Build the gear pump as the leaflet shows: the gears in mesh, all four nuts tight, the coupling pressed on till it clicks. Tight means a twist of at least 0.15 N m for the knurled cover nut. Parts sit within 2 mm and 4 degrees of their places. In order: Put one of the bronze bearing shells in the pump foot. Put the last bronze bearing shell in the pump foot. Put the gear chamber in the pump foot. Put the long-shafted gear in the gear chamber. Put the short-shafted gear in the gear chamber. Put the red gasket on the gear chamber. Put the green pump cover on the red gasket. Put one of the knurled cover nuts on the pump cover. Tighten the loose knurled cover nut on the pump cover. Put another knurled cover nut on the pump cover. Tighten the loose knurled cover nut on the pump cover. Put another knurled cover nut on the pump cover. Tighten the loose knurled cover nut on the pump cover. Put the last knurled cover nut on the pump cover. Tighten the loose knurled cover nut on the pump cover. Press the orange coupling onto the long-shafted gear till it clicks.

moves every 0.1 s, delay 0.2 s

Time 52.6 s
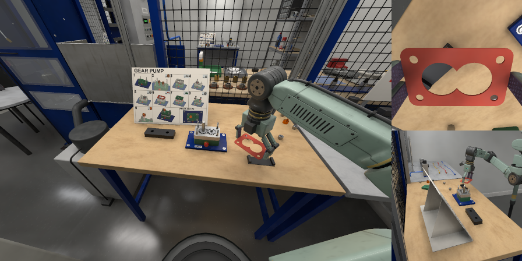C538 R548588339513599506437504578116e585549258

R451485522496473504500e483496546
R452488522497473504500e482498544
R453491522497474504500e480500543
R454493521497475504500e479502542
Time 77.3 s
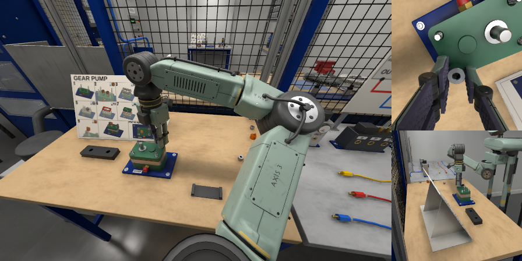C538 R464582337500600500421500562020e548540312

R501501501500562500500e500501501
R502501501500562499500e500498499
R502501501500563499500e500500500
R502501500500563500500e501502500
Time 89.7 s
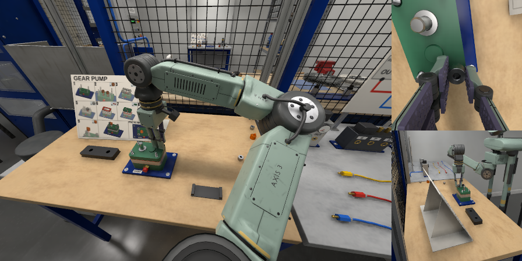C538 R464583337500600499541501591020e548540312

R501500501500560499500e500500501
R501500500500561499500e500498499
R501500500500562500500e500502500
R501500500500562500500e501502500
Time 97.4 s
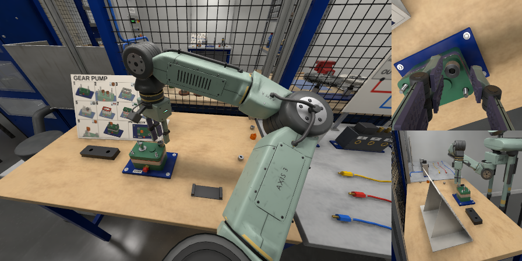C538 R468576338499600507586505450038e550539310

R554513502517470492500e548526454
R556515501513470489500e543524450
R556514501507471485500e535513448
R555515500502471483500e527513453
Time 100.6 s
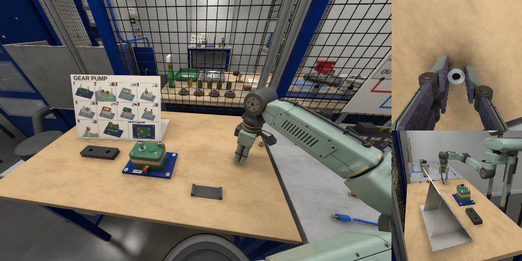C538 R544604338500600500556500583019e587560260

R497476500501499500500e496486501
R483471499506492499500e496485500
R464474497512483497500e497490500
R450479497516477495500e497492504
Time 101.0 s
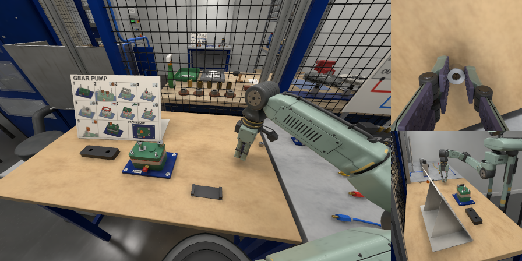C538 R543597338500600502555498583019e587557261

R446483497517475494500
R443484496515473494500
R444486496512474494500e491490524
R444486496508474495500e487486530
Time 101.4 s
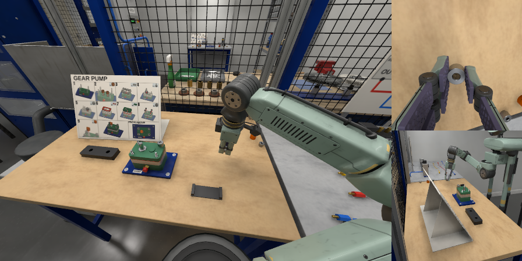C538 R522589336504597525524475594019e585553262

R443485496505474496500e484485535
R444485495502474497500e480486539
R443485495501474497500e476486541
R442486495500474497500e473486542
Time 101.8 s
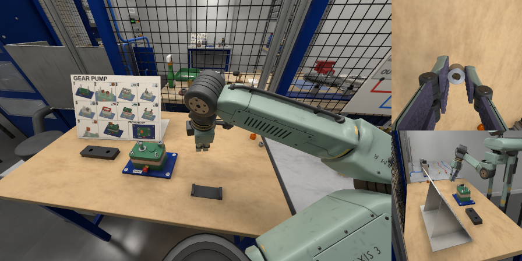C538 R499583334500593536487465593019e580548274

R442486495498474497500e467490548
R444487495496474495500e459498556
R443489495493474493500
R443491495489474492500
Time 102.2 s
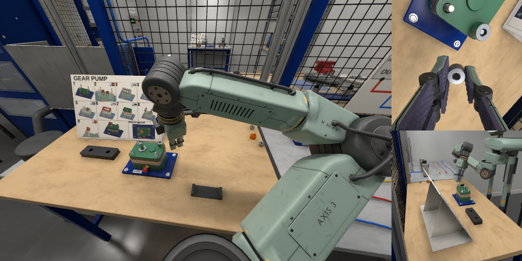C538 R475577332492594533452468582019e568542292

R442491493486474491500
R447493493485475491500e437490535
R452495494486477493500e440494528
R466503496490484496500e459502520
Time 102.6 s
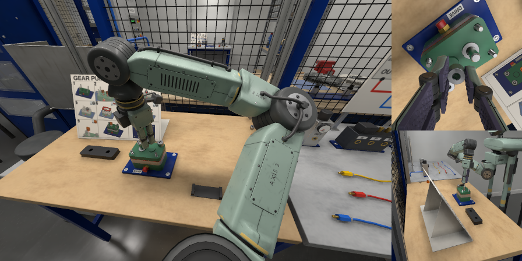C538 R452573329495599513422488562019e545539313

R481513498495491498500e480508513
R495513500498497500500e496507505
R499506500
hold
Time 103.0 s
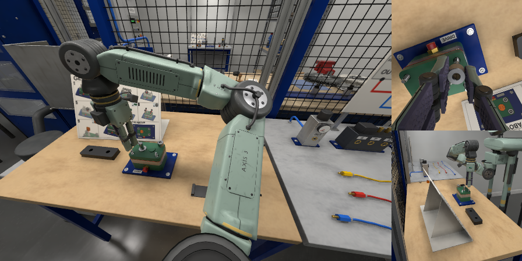C538 R440576328501600500411500545019e526538322

R500500500
hold
R500501500
R500502500
R500504501
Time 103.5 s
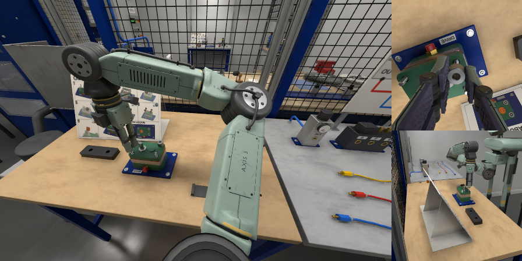C538 R440576328500600500411500545019e527539322

R500504501
R500505500
R500505500
R501505500
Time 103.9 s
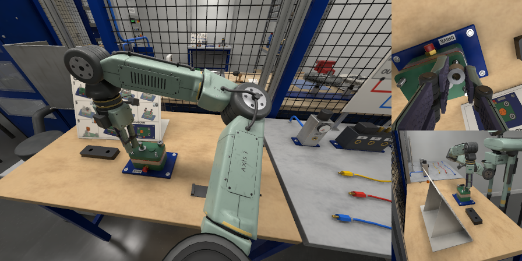C538 R440578328500600500411500545019e527540323

R501505500
R500506500
R500506501
R500505500
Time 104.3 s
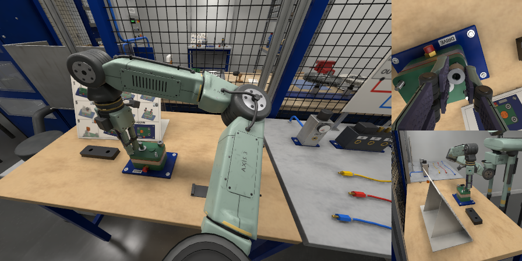C538 R440580328500600500411500545019e527541323

R500505500
hold
R500502501
hold
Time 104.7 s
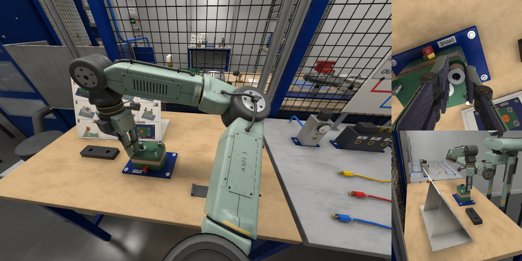C538 R440582328500600500411500545019e527542324

hold
R500500500
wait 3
R500501501500524500507
R501501501500549500500e502492495
R501501501500561500500e501499499
R501501501500562499500e501497498
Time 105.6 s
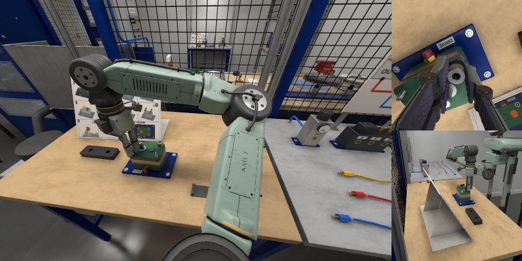C538 R440582328500600500423500564019e528541323

R501501500500562499500e501498499
R501501500500563500500e501500500
R501501500500563500500e501500500
R501501500500563500500e501500500
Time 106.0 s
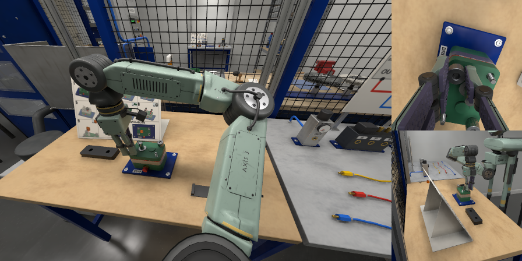C538 R440582328500600500499500600020e528540322

R501501499500561499500e500503501
R501501499500562500500e500502501
R501501499499563500500e500500500
R501501499499562500500e500502501
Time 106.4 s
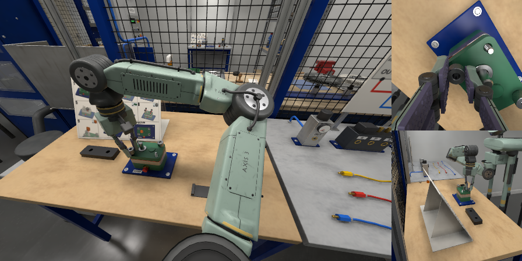C538 R440582328500600500577500563020e528540322

R500501499499562500500e500498498
R500501499500562500500e500498499
R500501499500562500500e500501501
R500501499499562500500e500496498
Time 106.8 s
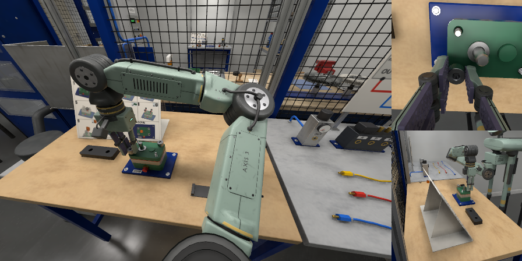C538 R440582328500600500598500481020e528540322

R500501499499562500500e500495497
R499501499500558500500e500492495
R500501499500538499500
R500501499500512500514
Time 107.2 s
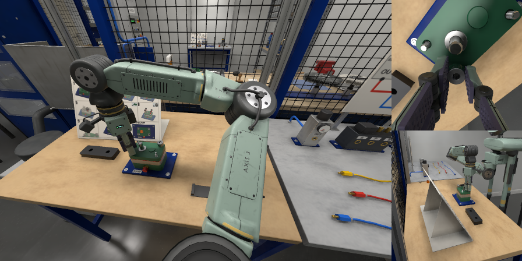C538 R440582328500600500548500412020e529539321

R500501499500479500506
R500501499500455500500
R499500500500443500500
R500500501500442500500e492525514
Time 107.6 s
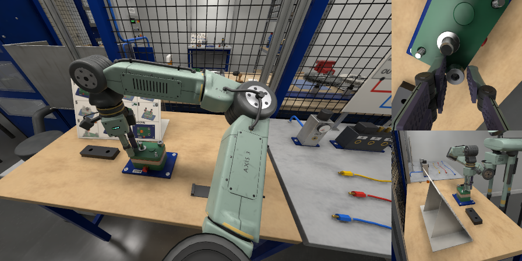C538 R440582328500600500546500411026e529538321

R500500500500442499500e496510506
R501500500500441499500e497505503
R500500500500441500500e499500500
R500500501500441500500e500502501
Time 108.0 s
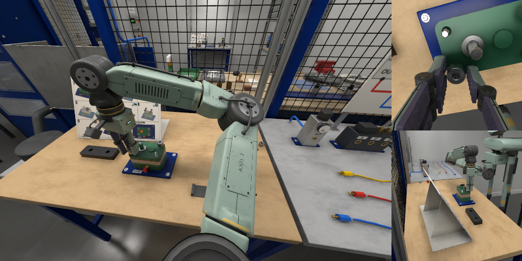C538 R440582328500600500597500474026e526548326

R500500501500441500500e500500500
R500500500500440500500e500499500
R500501501500440500500e499502501
R500500500500441500500e500499500
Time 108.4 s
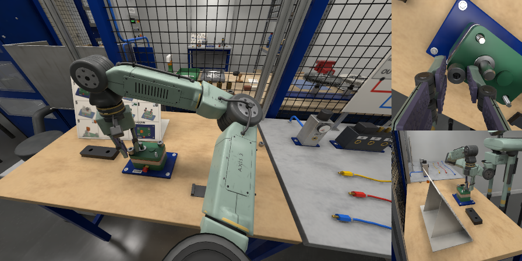C538 R440582328500600500583500555026e526548327

R500500500500442500500e499502501
R500500501501441500500e500498499
R499501501500440500500e500500500
R500500501500444500492e500498499
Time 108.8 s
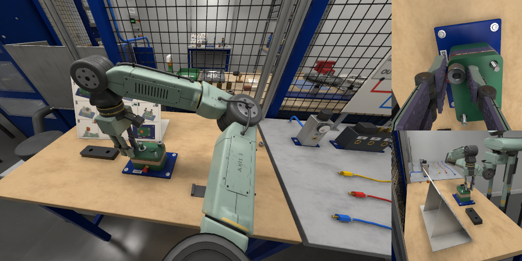C538 R440582328500600500515500599026e526549327

R500500500500462500500
R500500500500487500500
R500500500500519500500e504490495
R500500500500545500500
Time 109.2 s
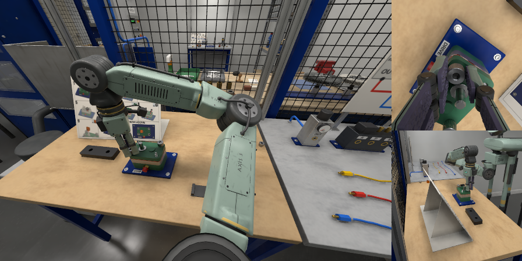C538 R440582328500600500452500588020e526549327

R500500500500558500500e507474486
R500500500500559500497e505482490
R501500500500560500500e503488493
R501500500500560500500e501497498
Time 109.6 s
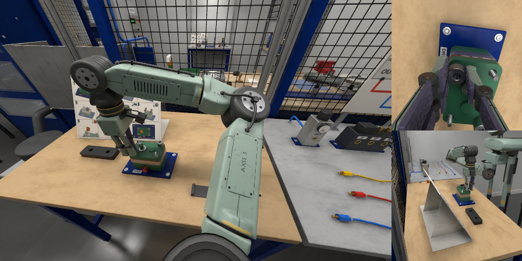C538 R440582328500600499511500599020e527543324

R501500500500561500500e500501500
R500500500500561500500e500500500
R500500500500559499500e499501501
R500500499500560499500e500498499
